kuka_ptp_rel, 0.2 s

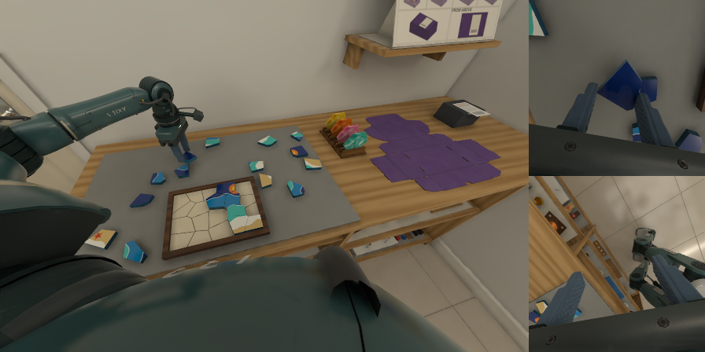R joints 145 75 -108 116 -60 115 -60, 311 -345 337, -1 0 -100, -96 -27 1, 80. L joints 65 69 -67 88 -99 89 -55, 461 442 70, 1 0 -100, -96 -30 -1, 45. Torso joints 417. Base. Head 19 48. Camera 103 26 483, 63 22 -74, 33 -94 0

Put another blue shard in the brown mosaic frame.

L: PTP_REL {A1 -2.58, A2 3.21, A3 0.35, A4 13.43, A5 0.15, A6 -0.78, A7 26.12}
L: GRIP(36.2)
